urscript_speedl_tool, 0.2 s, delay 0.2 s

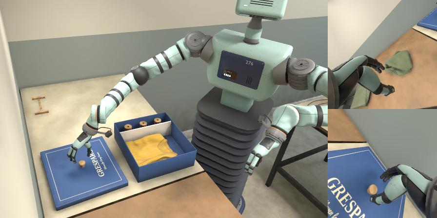R -275 846 875, 0 100 0, -77 0 -63, 50, tips 13 8 105, 18 71 106, 4 71 105. L 351 651 675, -10 99 -10, 69 14 71, 49, tips 12 -9 105, 18 -70 105, 3 -70 105. Base. Camera 923, 5 55 83, 100 -8 0

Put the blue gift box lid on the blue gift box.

speedl(in_tool([-0.001, 0.000, 0.025, 0.00, 0.00, 0.00]), a=5) # right
rq_move(105) # right
set_thumb([-0.001, 0.016, 0.000]) # right
set_index([-0.004, -0.006, 0.000]) # right
set_middle([0.000, -0.006, 0.000]) # right
speedl(in_tool([0.000, 0.000, 0.000, 0.00, 0.00, 0.00]), a=5) # left
rq_move(99) # left
set_thumb([0.000, 0.000, 0.000]) # left
set_index([0.000, 0.000, 0.000]) # left
set_middle([0.000, 0.000, 0.000]) # left
set_base([0.000, 0.000, 0.00])
